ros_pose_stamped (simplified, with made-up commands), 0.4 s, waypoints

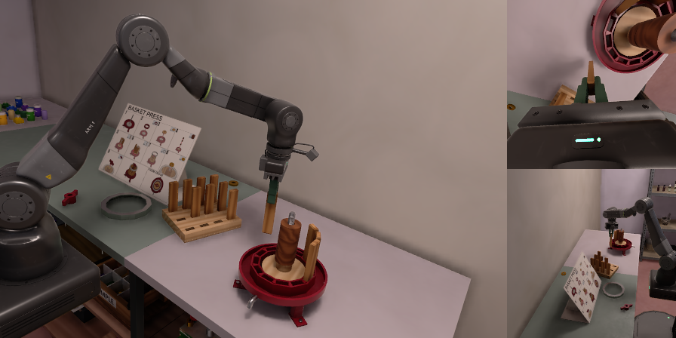R 539 -358 204, 0 1 -100, -92 -40 -1, 11. Base. Camera -235 -815 643, 76 52 -38, 60 -79 11
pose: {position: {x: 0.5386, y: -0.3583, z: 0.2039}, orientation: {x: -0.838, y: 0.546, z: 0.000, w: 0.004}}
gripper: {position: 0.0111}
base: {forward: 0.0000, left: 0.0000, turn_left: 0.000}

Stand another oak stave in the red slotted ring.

pose: {position: {x: 0.5301, y: -0.4287, z: 0.2136}, orientation: {x: -0.747, y: 0.665, z: -0.002, w: 0.003}}
gripper: {position: 0.0001}
base: {forward: 0.0000, left: 0.0003, turn_left: 0.000}
